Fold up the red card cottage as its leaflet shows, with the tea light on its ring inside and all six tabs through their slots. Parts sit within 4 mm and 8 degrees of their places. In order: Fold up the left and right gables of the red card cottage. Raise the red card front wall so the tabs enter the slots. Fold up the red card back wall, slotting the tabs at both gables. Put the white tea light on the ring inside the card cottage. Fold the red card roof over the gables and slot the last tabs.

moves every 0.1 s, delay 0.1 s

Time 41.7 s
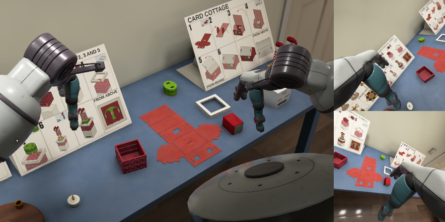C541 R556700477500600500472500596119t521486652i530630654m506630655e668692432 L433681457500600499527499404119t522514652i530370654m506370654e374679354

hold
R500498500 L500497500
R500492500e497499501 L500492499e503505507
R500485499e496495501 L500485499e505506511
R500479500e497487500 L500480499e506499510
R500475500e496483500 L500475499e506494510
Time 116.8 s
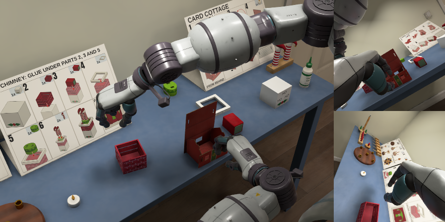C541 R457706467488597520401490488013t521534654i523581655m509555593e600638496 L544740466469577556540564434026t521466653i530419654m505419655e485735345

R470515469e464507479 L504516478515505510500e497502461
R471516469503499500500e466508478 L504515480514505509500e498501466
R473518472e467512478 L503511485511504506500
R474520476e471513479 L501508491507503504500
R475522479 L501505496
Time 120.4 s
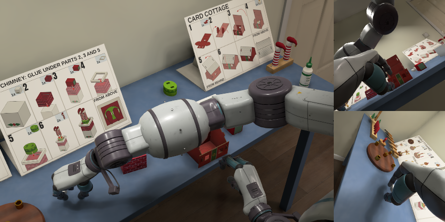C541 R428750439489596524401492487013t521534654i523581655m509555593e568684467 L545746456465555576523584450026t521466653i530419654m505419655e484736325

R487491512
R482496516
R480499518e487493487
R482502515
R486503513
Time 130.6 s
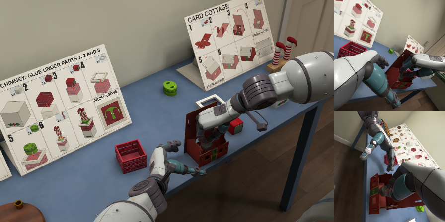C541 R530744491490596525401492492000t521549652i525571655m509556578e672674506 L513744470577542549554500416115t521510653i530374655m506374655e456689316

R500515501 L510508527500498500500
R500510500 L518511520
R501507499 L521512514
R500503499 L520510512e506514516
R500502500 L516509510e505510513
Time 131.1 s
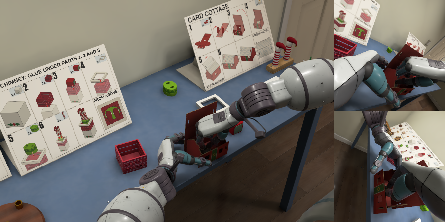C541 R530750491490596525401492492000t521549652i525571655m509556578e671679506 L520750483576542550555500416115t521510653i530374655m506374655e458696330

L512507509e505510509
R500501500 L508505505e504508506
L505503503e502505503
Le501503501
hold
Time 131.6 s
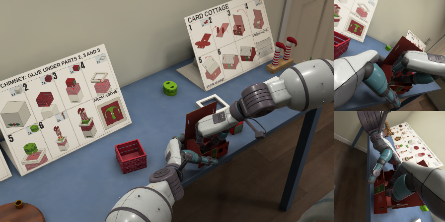C541 R530750491490596525401492492000t521549652i525571655m509556578e671679506 L525752486576542550555500417115t521510653i530374654m506374655e460701335

hold
Rt501498500i500502500 Li499501500
Rt501497500
Li500501500
Ri500502500
Ri499502500
Ri499502500
Rt501500501i499502500 Li500501501
Rt502502500i500501500
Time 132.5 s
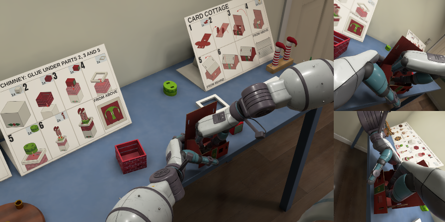C541 R530750491490596525401492492000t522547652i524574655m509556578e671679506 L525752486576542550555500417115t521510653i530375654m506374655e460701335

hold
Rt501501500
hold
Rt500499501
Rt500497501
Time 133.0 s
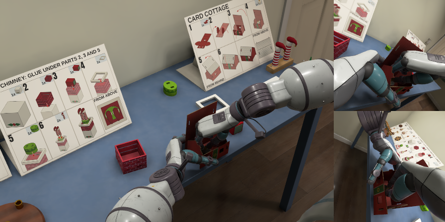C541 R530750491490596525401492492000t523549652i524575655m509556578e671679506 L525752486576542550555500417115t521510653i530375655m506374655e460701335

Rt499496501i500499500m500498515 L500501500
Ri500496500 L499500500i500500499
L498499500i500500499
R500499500i500496500 L496498500
Ri501495500 L496499499i500495498
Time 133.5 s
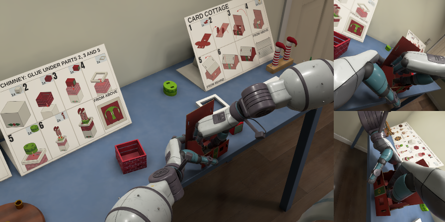C541 R530751491490596525401492492000t522545653i524572655m509554593e671679506 L524752486576542550555500417113t521510653i530379656m506374655e460701335

Li500494498
Rt500503499i500499499m500500499 Li500495498
Rt500507498i500497498m500500497
R500499500m500499496
R500498500i501496499m500500496
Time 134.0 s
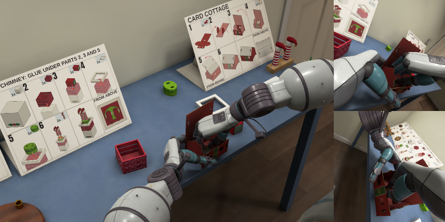C541 R530750491490596525401492492000t521545653i524571655m509554591e671679506 L523752486576542550555500417112t521510653i529380656m506374655e460700334

R501498500m500500496
R502499500t500502500m500500496
R503500500i500498500m500500497
R502502500
R501502500t501503499i500497499
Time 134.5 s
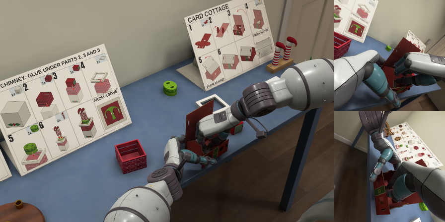C541 R531750491490596525401492492000t521547653i525570655m509554585e672679505 L523752486576542550555500417112t521510653i529380656m506374655e460700334

hold
hold
R500501500
hold
R500502500
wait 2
R500499500
R500498500
R499497501
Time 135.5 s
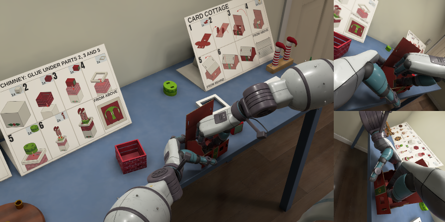C541 R531750491490596525401492492000t521547653i524569655m509554585e672679505 L523752486576542550555500417112t521510653i529380656m506374655e460700334

R498497502
R498499502
R499502501
hold
R500502500
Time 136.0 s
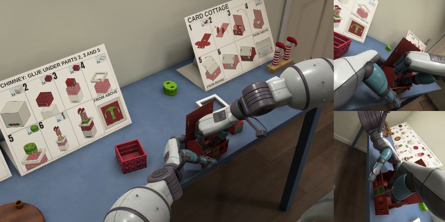C541 R530750492490596525401492492000t521547653i524569655m509554585e672679505 L523752486576542550555500417112t521510653i529380656m506374655e460700334

hold
hold
hold
Rt501499499i500502500
hold
Rt501499500
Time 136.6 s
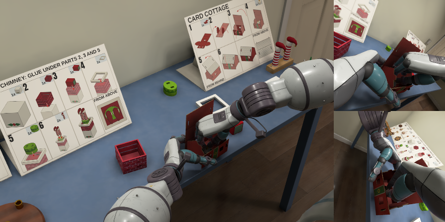C541 R530750492490596525401492492000t521547653i524570655m509554585e672679505 L523752486576542550555500417112t521510653i529380656m506374655e460700334

Rt500496501i500502500
Rt499498501
hold
Ri500502500
hold
Rt500499500i501502500
hold
Ri501502500
hold
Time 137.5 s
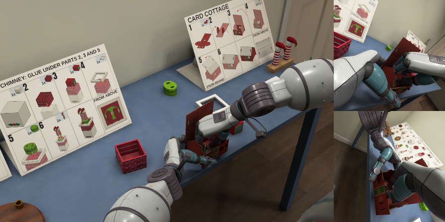C541 R530750492490596525401492492001t521543653i526575654m509554585e672679505 L523752486576542550555500417112t521510653i529380656m506374655e460700334

Ri501501500
hold
hold
Ri501500500
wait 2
R500497500i501500500 L500500499500499500500t500496500m500503500
R500494500 L500500498500497500500t500493500i501499498m500506500
R500490500i501500500e500493501 L501500497500493500500t500490500i501502498m500509500
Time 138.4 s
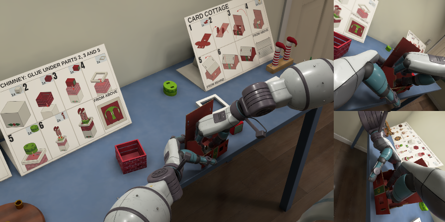C541 R530750492490596525401492492001t521543653i527576654m509554585e672679505 L523752486575542550556500417111t521509653i529380656m506375655e460700334

R500485500i501500500e500489502 L501500497500491500500t500490500i500505499m500511500
R501479499i501500500 L501500497500493500500t500489500i500507499m500511500
R502476497i501500500 L500500498500495500500t500489500i500508500m500511500
R502471498 Lt500496500i500510500m500505500
R502469497 Lt500501500i500505500m500500499
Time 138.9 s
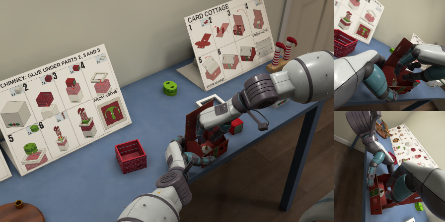C541 R531741491490596525401492492001t521543653i529576654m509554585e673674506 L523752485569542559565500424083t521493653i530388655m506391655e463707329

R502466497e503480503 Li500504500m500499500
R502464497 Lt500498500i500499500m500501500
R501462498 Lt500493500i500502500m500503500
R502465499 Lt500489500i500504500m500504500
R501474499 Li500505500
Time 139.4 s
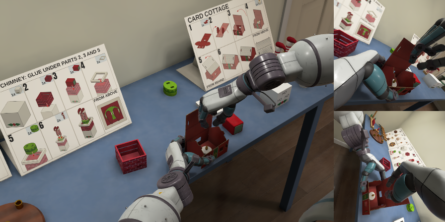C541 R532722490490596525401492492001t521543653i529576654m509554585e674665507 L523752485569542559565500424080t521492653i530392655m506392655e463708329

R501484499 Lt500491500i500507500m500505500
R500492500 Lm500506499
hold
hold
R500499502499498499500t500495500i496502500m500500507 Lt500488500i500509500m500506500
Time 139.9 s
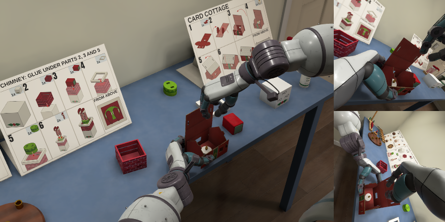C541 R532714490490596525401492492001t521543653i529576654m509554585e675661508 L523752485569542559565500424076t521489653i530393655m506392654e463708329

R502498505498495499500t500492500i495506501 Lt501478498i499515499m500510499
R504496511496491499500t500489500i496509501m500500506 Lt502469496i499521498m500513498
R505494515495487498500t500488500i496511500e508490499
R505492518494485498500t500490500i497509499e505491499 Lt501475498i500518499m500512498
R504492519493484498500e501495500 Lt501480498i500516499m500511498
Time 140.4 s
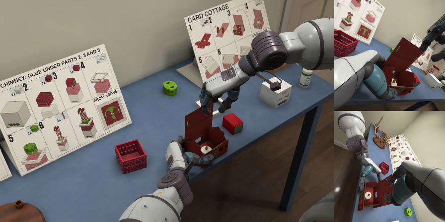C541 R534712493490598519402494479017t521532653i524584655m509554592e677659507 L523752485569542559565500424073t521486653i530394655m506393655e463708329

R503494519493483497500 Lt501483499i500514500m500510499
R500494520493483497500 Lt501485500i500512500m500509499
R495496523493484497500 Lt501486500m500508499
R491501525493484497500
R489505523493485498500 Lt501483499i499513499m500509499
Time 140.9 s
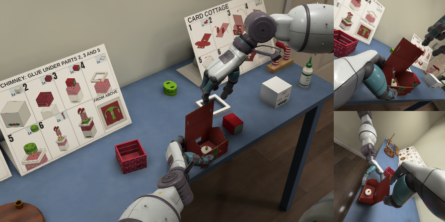C541 R534709503490599504413493451025t521526653i522590654m509554592e673659508 L523752485569542559565500424074t521488653i530394655m506393655e463708329

R489509520494488499500 Lt501481498i499514499
R493516514495492502500e483513500 Lt501480498i499515499m500510498
R498523507495496503500e493514499 Lt501481499
R503523501496499504500 Lt501482499i500513499
R506520495497500505500 Lt501484500m500508499
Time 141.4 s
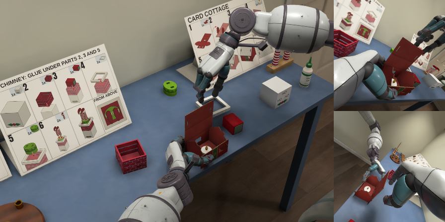C541 R530715512489599491424486436025t521526653i522590654m509554592e662667509 L523752485569542559565500424073t521487653i530394655m506393655e463707329

R510513489500500505500 Li500512500
R513508485502500505500 Lt501485500i499511500
R515505482504500505500
R515505482505500505500e526499496 Lt501482499i499513500
R514508483506500506500 Lt501481499i500514500m500509499
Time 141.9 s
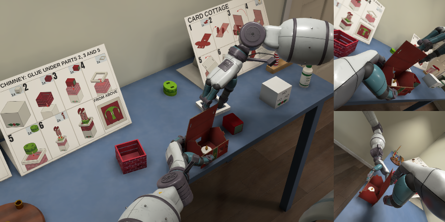C541 R535722506480598492426479436025t521526653i522590654m509554592e672673507 L523752485569542559565500424074t522488653i530394655m506393655e463707329

R513510483506499507500 Lt501480498i500514499
R513513484506499508500i500500501 Lt501479499i500515499m500510499
R512514486506499510500
R511516488506499512500 Lt501480499
R509517490505498513500
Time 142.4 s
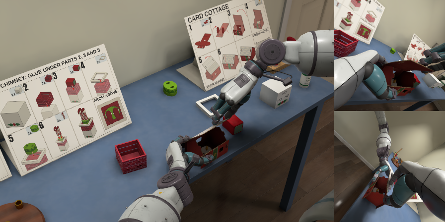C541 R542727497466594503430477433026t521526653i522590655m509554592e687675503 L523752485569542559565500424073t521487653i530394655m506393655e463707329

R506517493505496514500
R504516496505495516500e519519488 Lt501481499i499514499m500509498
R502516498503495516500
R500516500502494516500
R498515501501493515500i500500499
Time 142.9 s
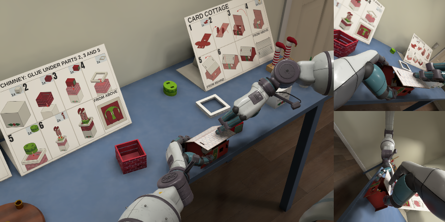C541 R544734494442581508442465426026t521526653i522590655m509554592e699685496 L523752485569542559565500424074t521487653i530394655m506393655e463707329

R497513501501494513500
R497510501500495510500
R497509501500496508500
R497507502500497505500
R497504501500498503500
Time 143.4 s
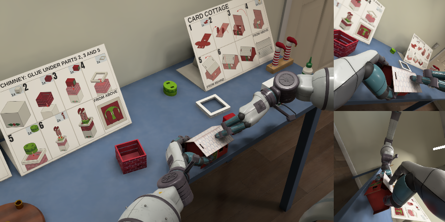C541 R543739494425566502459455421026t521526653i522591654m509554592e700699490 L523752485569542559565500424074t521487653i530394655m506393654e463707329

R498503501
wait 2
Ri500497500
Ri500497501
R497503500499499500500
hold
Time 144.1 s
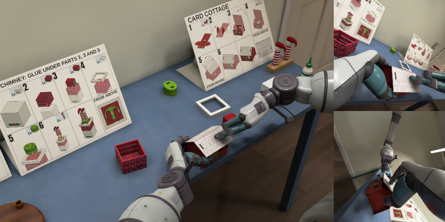C541 R542740494423563500462453420026t521526653i522592655m509554592e699701489 L523752485569542559565500424074t521487653i530394655m506393654e463707329

R496504500499499501500i500497500
R495505500499498501500
R494505499498497502500
R494505499498497502500i501497499
R494505499498498502500
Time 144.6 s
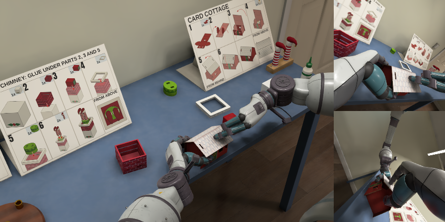C541 R541740494420560494467449420026t521526653i522591655m509554592e697705489 L523752485569542559565500424074t521487653i529394655m506393654e463707329

R495505499
hold
hold
Rt501501500
R496503499500499499500e496498503
Re496498503
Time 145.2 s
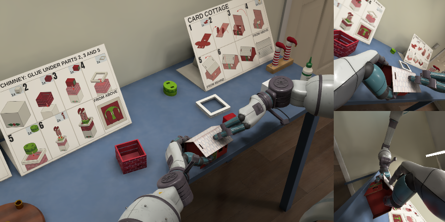C541 R540740494419558493469447421026t521525653i522590654m509554592e696707488 L523752485568542559566500424074t521487653i529394655m506393654e463707329

R496502498
hold
R496503498500500500500t501502500
R495503498t501503500
Rt501504500i500498500
